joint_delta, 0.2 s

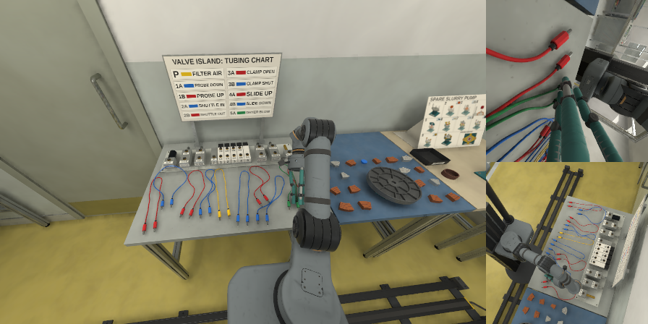R joints 23 -11 49 86 -45 124 -14, 385 -111 25, -80 15 -58, -45 -79 41, 28. Torso joints 593. Base. Head -5 44. Camera 22 162 631, 72 -6 -69, -9 -100 0

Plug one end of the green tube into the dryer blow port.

R500501506501507489506500
